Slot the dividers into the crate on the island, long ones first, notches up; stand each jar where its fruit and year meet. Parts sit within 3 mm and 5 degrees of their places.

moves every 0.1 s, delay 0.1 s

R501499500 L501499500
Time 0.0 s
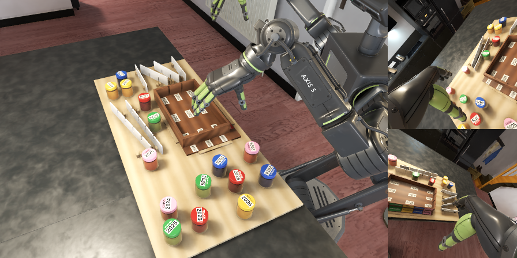C545 R534610506501600500400501502096t515488623i521606624m504606625r487607622l472604602e592597564 L517615387500600501600500499096t515512623i521394624m504394625r487393622l472396602e588610343

B503498505
B511493517
B521487533
B531481547
R495502504 B539476559
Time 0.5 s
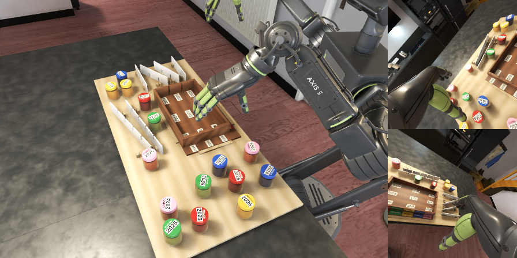C545 R523610500500600500400500493096t515488623i521606624m504606625r487607622l472604602e575597564 L517615380500600501600500507096t515512623i521394624m504394625r487393622l472396602e590610343

B545473567
L498500501 B546473570
B545474568
B541476563
B535480554
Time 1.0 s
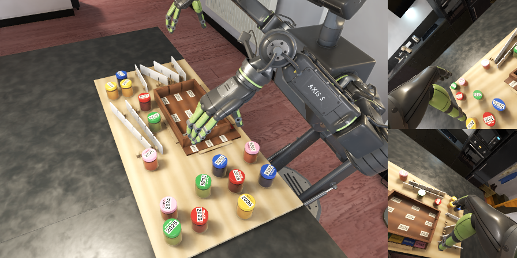C545 R489611481501600500405501469096t515488623i521606624m504606625r487607622l472604602e526597555 L513616364500600501595499532096t515512623i521394624m504394625r487393622l472396602e595610346

B525485540
B515490524
B505496509
hold
hold
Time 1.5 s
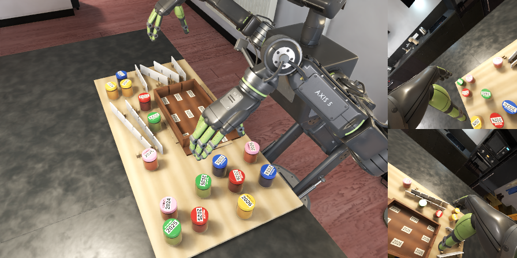C545 R481610473501600500408501461096t515488623i521606624m504606625r487607622l472604602e510597550 L514615358500600501592500539096t515512623i521394624m504394625r487393622l472396602e597610346

hold
hold
hold
hold
hold
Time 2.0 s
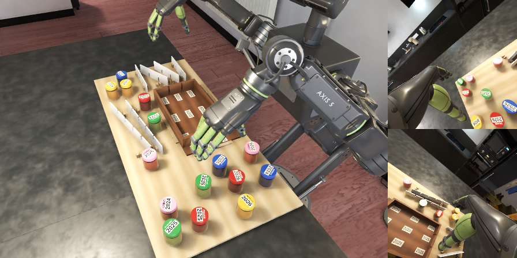C545 R481611473501600500408501461096t515488623i521606624m504606625r487607622l472604602e511597550 L514616358500600501592499539096t515512623i521394624m504394625r487393622l472396602e597610346

hold
hold
hold
R501501499499500499500
R502503497497500497500
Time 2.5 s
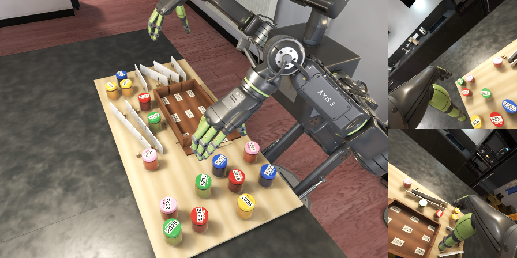C545 R482610472501600500408501461096t515488623i521606624m504606625r487607622l472604602e511597550 L515615358500600501592500539096t515512623i521394624m504394625r487393622l472396602e597610346

R505504495495500495500
R508506493492500492500e499505504
R511509490489500489500e499507506
R513510487487501485500e499508506
R516509485485502482500e498510506
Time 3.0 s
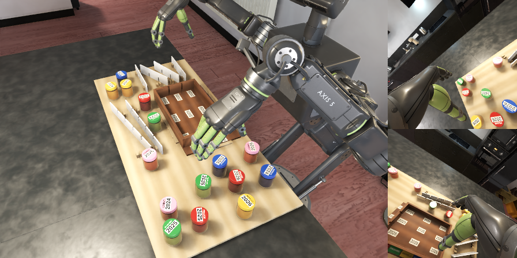C545 R486615467518597484409511460096t515488623i521606624m504606625r487607622l472604602e510600552 L515616358500600501592500539096t515512623i521394624m504394625r487393622l472396602e597610346

R518507484483504479500e498512508
R521505483481505475500e498513509
R522501482480506471500e498515510
R522496483479508467500e499516511
R520489484478510462500e500517512
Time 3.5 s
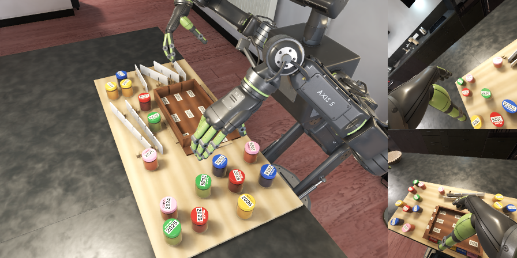C545 R498615456556566450417540461096t515488623i521606624m504606625r487607622l472604602e509607557 L515616358500600501592500539096t515512623i521394624m504394625r487393622l472396602e597610346

R517483486478512458500e501517513
R511477489478514454500e502518514
R503472493479515451500e503518514
R494467496480516447500e503516512
R486465499481516444500e505513513
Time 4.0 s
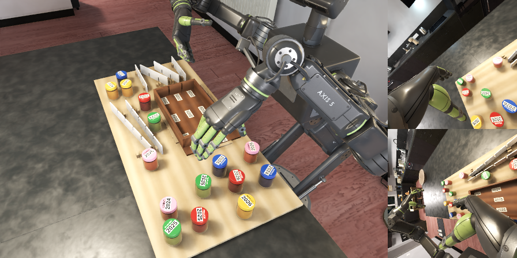C545 R503602449563493423454577455096t515488623i521606624m504606625r487607622l472604602e510615562 L515616358500600501592500539096t515512623i521394624m504394625r487393622l472396602e597610346

R478465502482515442500e505510511
R470466505483514440500e504508508
R466470507484513440500e505504508
R463475508485512439500e504500505
R463480509485511439500e504495503
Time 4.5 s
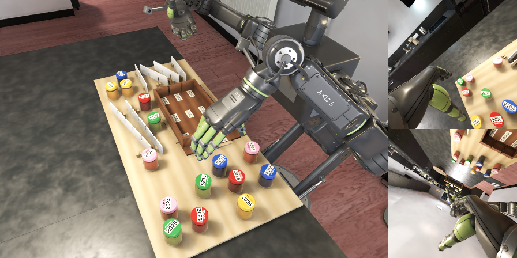C545 R482581451483431429532564430096t515488623i521606624m504606625r487607622l472604602e513619568 L515616358500600501592500539096t515512623i521394624m504394625r487393622l472396602e597610346

R463488509485511439500
R463497511486511441500
R465506513486512442500
R469515517487513442500
R474524520487514444500
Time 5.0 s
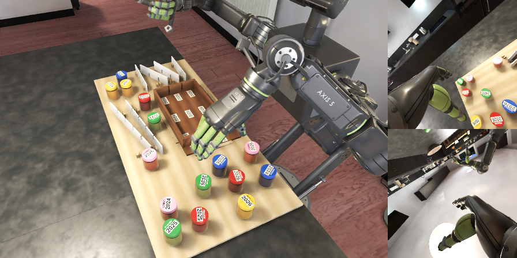C545 R461583458416471454549498413096t515488623i521606624m504606625r487607622l472604602e515615569 L515616358500600501592500539096t515512623i521394624m504394625r487393622l472396602e597610346

R479531523487516446500
R485536525489517448500e505494503
R492538527490518452500e506493504
R498540528492519455500e506495504
R504541529493519458500e506496504
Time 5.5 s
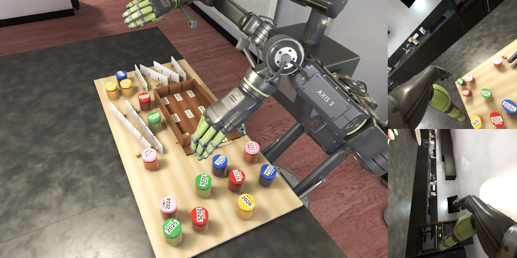C545 R453607473420557482486453413096t515488623i521606624m504606625r487607622l472604602e519611572 L515615358500600501592500539096t515512623i521394624m504394625r487393622l472396602e597610346

R508539530495519462500
R511536529496518465500
R513533528498517468500
R515528525499515472500
R517524522500513475500e504500504
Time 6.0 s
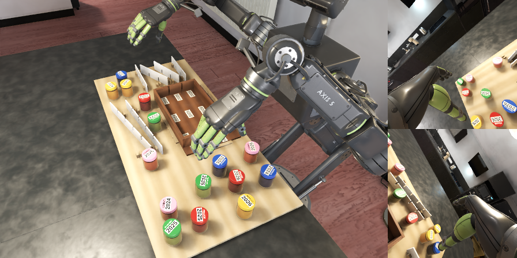C545 R460626488461592495438470428096t515488623i521606624m504606625r487607622l472604602e521612574 L515615358500600501592500539096t515512623i521394624m504394625r487393622l472396602e597610346

R516520520500511479500e504501504
R515516517500510482500e503501503
R513512514501508485500
R511509510501506489500
R508506507501504492500
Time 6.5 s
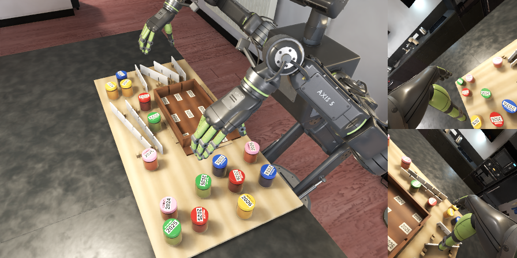C545 R469637497496600500419496442096t515488623i521606624m504606625r487607622l472604602e523613576 L515615358500600501592500539096t515512623i521394624m504394625r487393622l472396602e597610346

R505503504
hold
R502499500500500500500
R501498500
hold
hold
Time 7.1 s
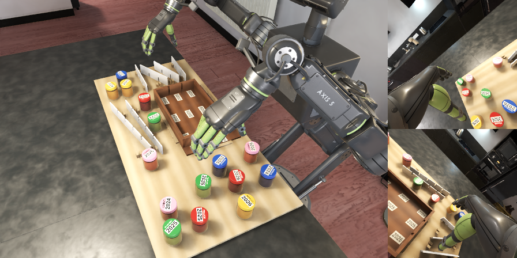C545 R470637498500600500418500443096t515488623i521606624m504606625r487607622l472604602e523613577 L515615358500600501592500539096t515512623i521394624m504394625r487393622l472396602e597610346

Lr500502500
Li501500500m501500500r500520501l501508504
Li502500500r501552487l503537506
Li502500500m502500500r502563458l507561486
Lr502543447l506555457
Lr502515460l505527453
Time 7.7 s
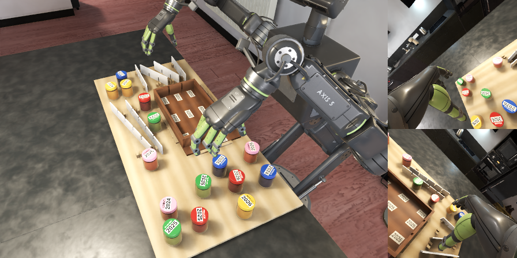C545 R470637498500600500418500443096t515488623i521606624m504606625r487607622l472604602e523613577 L515615358500600501592500539096t515512623i523395624m506394625r489455595l475448600e597610346

Lr501501486
Lr500500498l500499493
Lr500500498l501500498
Rr500499500 Lr500499497l500500498
Ri501500500m501500500r500480501l501492504 Ll500500498
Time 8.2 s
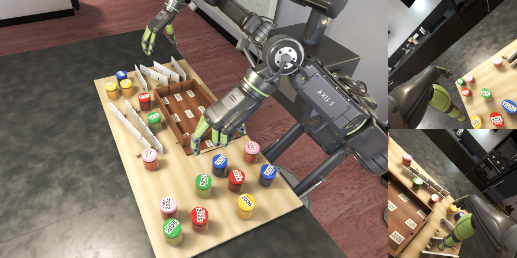C545 R470637498500600500418500443096t515488623i521606624m504606625r487607622l472604602e523613577 L515615358500600501592500539096t515512623i523394624m506394625r490460568l479462561e597610346

Ri502500500m502500500r501448487l503463506 Lr500500498
Rr502437457l507439486 Lr500500499
Ri502500500r502457447l506446460
Rr502485460l505472455
Rr501499486l501496473
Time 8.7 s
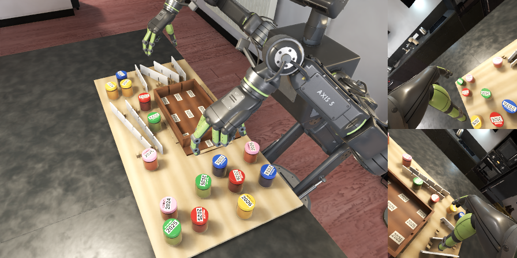C545 R470637498500600500418500443096t515488623i524605624m506606625r490540572l479538572e523613577 L515615358500600501592500539096t515512623i523394624m506394625r490460566l479462560e597610346

Rr500500498l500500491
R501500499t500505501i500493501m500494500r500500497l500501495 L500500501t500495501i501507501m500506500
R497502496499500500500t500512501i500485501m500488500 L497502504t500488501i501515501m500512500
R491504492498499499500t500512501i500486501m500488500 L493505509500499501500t500488501i500514501m500512500
R482509485497499498500t500513500i500489500m500488500 L485511517501498501500t500487500i500511500m500512500
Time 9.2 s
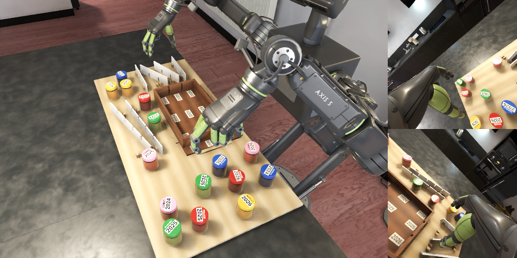C545 R469638497500600499418500443085t515496624i524594626m506598625r490540566l479539560e522613576 L514616359500600501592500539085t515504624i524406626m506402625r490460566l479462560e596610346

R473514478495499498500t500512500i500489500m500488500 L477517525501497502500t500488500i500511500m500512500
R467518472494498498500t500513500i500489500m500488500e481496478 L470521531501496503500t500487500i500511500m500512500
R464519470493498498500t500513500i500489500m500488500e479497474 L468523535502496503500t500487500i500511500m500512500
R463519469493498498500t500511500i500488500m501488500e478501471 L468523536502496503500t500489500i500512500m500512500
R463520468493498498500t500510500i500488500m501488500e477505468 L469524535501496503500t500490500i500512500m500512500
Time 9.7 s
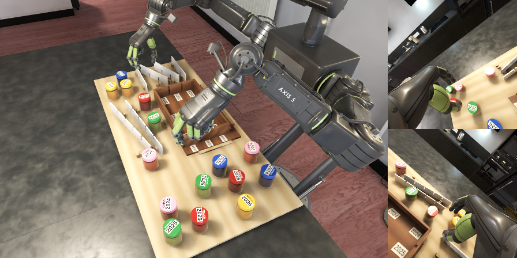C545 R451648482506599489420498440045t515516624i524575626m506578625r490540566l479539560e511612563 L497628376496600503589502546045t515484624i524424626m506423625r490460566l479462560e583612351

R463520468493498498500t500509500i500487500m500488500e476509465 L469523535501496503500t500491500i500513500m500512500
R463519468492498498500t500509500i500494500m500488500e477512463 L468523535502496503500t500491500i500506500m500512500
R465519470493499498500t500510500i500493500m500495500 L468523535502496503500t500490500i500507500m500505500
R468518472494499498500t500506500m500495500 L468523535502496503500t500494500m500505500
R473514477495499499500t500504500m500497500 L469523535502496503500t500496500e469507526
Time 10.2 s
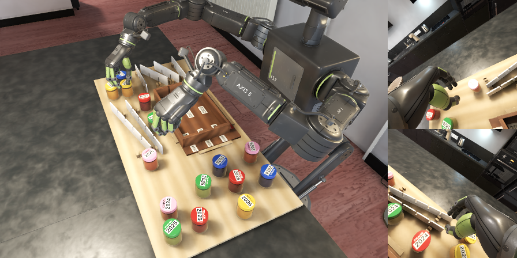C545 R433658467511597478421495438020t515529625i524563626m507564626r490540566l479539560e502616547 L481640393491599505585505552019t515471625i524437626m506436626r490460566l479462560e569615359

R479511482495499499500t500501499i500498499m500498499 L469524535501496503500t500498499i500503499m500502499l500499500e471507528
R487506488t501510497i499495498m500495498r500501498l500500498 L469523534501496503500t501490497i499505498m500505498r500500498l500499498e471509531
R494504492498500500500t500502500i500501500m500499500r500501500l501500500 L469523535502496503500t500497499i500501499m500502499r500500499l500499500e471512534
R498500497i500502501 L471522533502497503500t500493498i499503499m500504499r500500498l500500499e474512534
R501499499m500502501r500500501l500500501 L473520530501497503500t501490497i499505499m500505498r500500497l501500497
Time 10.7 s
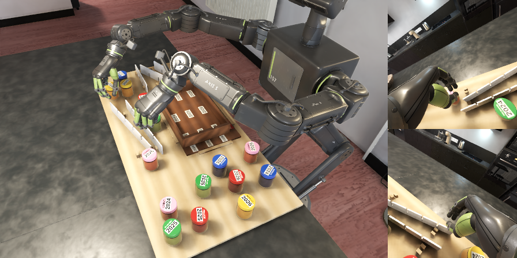C545 R424663459513595473422493438011t515534624i524560625m506560625r490541566l479539559e496623533 L461655414486599508581507559007t516464623i523442624m506441624r490460565l478461559e550620379

L477517525501497503500m500505498l501500497
L483513520501498503500t499507503i501495502m500496502r500500502l500500502
L490508512i501494502r500500502l500500502
L494504506500499501500r500500502
L498502502r500500501l500500501
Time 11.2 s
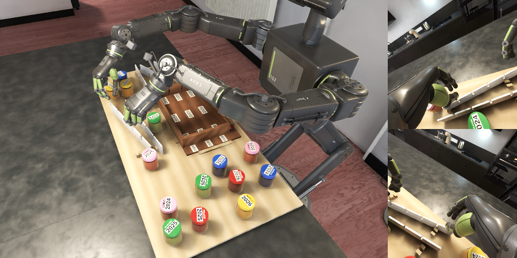C545 R424663459513595472422492438013t515533624i524561626m506561625r490540566l478539560e496623534 L453661424483598509579508561010t515465624i524440626m506440625r490460565l479461559e545624389

Lt500501500
Lr500500501
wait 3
R502498500 L502498499
R503497499 L503497499
hold
hold
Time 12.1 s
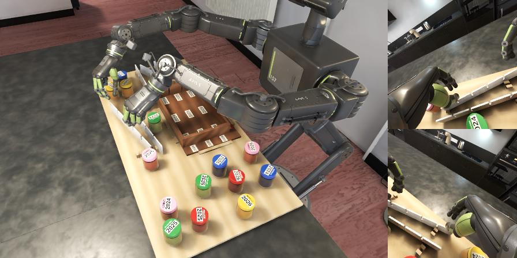C545 R424663459513595472422492438013t515533624i524561626m506561625r490540566l478539560e496623534 L452661424483598508578509562012t515467624i524440626m506439625r490460566l478461559e544624391

hold
R501503500 L502503499
R501508500 L502508499
R501516500 L502516499
R502522499 L501521499
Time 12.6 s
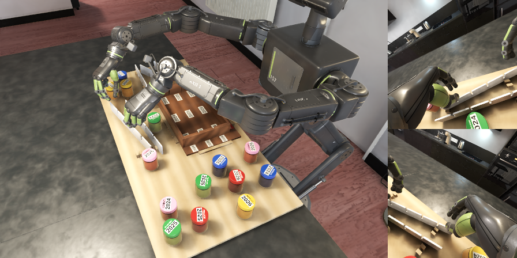C545 R424667459513595473422492438013t515533624i524561626m506561625r490540566l478539560e496625534 L453665424483598508578509562012t515467624i524440626m506439625r490460566l478461559e544626390

R502526499 L501525499e500511499
R502525499 L501524500
R502519500e498507497 L502517500
R502511500t500505500i500493499m500495500 L502510500t500495500i500506500m500505500
R502504499 L502504499
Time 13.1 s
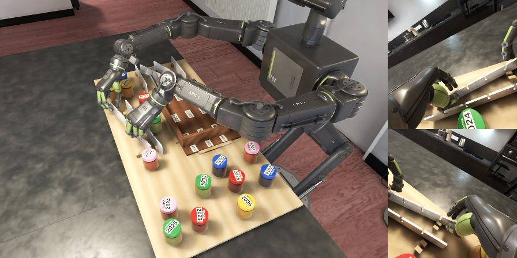C545 R424678459513595472422492438012t515534624i524560626m506560625r490540566l478539560e496629534 L452676424483598508578509562011t515466625i524441626m506440626r490460566l478461559e544631389

R502502500t500505500i500494500m500495500 L502502499t500495500i500507500m500505500
Rt500505500i500495500m500495500 Lt500495500i500506500m500505500
Rt500501500i500495500m500495500 Lt500498500i500502499m500505500
Rt500502499i499498499m500499499 Lt500497499i499504498m500501499
Rt500507497i499497498m500499498r500500499l501500499 Lt501492497i499505498m500502498r500500498l501500499
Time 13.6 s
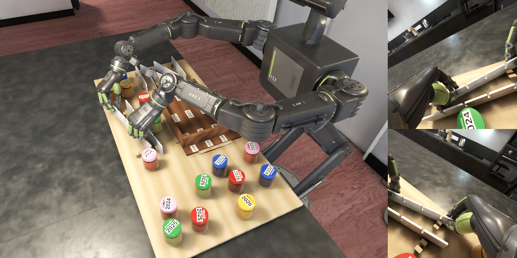C545 R424679459513595472422492438002t515537625i524553626m507553626r490540566l478539560e496630534 L452677424483598508578509562001t515463625i524447626m506447626r490460566l478461559e544632389

R502498499t501512496i498496498m499498498r500500497l501500497 Lt501487495i498506498m500503497r500500497l501500497
R502493499t501512496i499495498m499496498 L502493499
R502486499r500500497l501500497 L502486500t501488496i498508497m500505498r500500497l501500497
R502477500i499493498r500500497l501500497 L502477500r500500497l500500498
R502470500 L502471500500500501500l500500498
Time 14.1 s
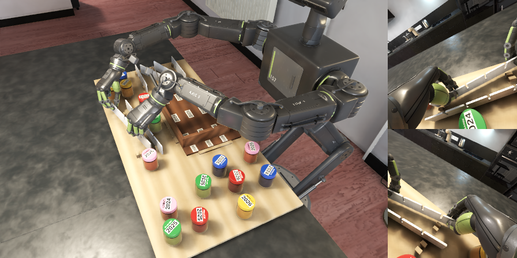C545 R424674459513595473422493438000t515539624i524554626m506554625r490540562l479539556e496628534 L452672424483598508578509562000t515461624i524447626m507447625r490460562l479461556e544629389

R502463500r500500497l500500498 L502464499m499504498r500500497l500500498
R505461500r500500497l500500498 L504462500
R515468505501501500500 L513469504500501500500r500499497l500499498
R528477512501502500500i498494497r500501498l500501498e510482528 L523477508500503500500e507487489
R538487517500503499500e515484539 L532487512500504500500e509490484
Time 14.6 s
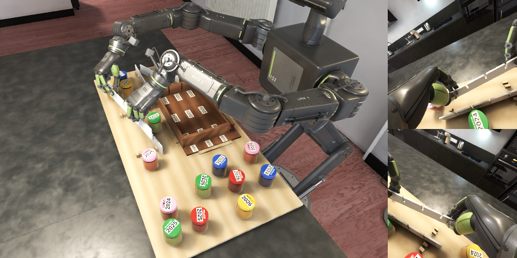C545 R427659461512596473421493439000t515539624i524553626m506554625r491540558l479539553e497621536 L456657425482598508579509561000t515461624i524447626m506447625r491460558l479460553e545623389

R544494519500504499500 L538495514500504500500r499499499l500499498e510495482
R546499519501505499500r499501499l500501499 L539499514501505499500e509499483
R545499519501505499500 L538499514501505499500e508498486
R545499518501504499500 L538499514501505499500r500499499l500499499
R545499519501504499500r500501499l500501499 L539499514500505499500
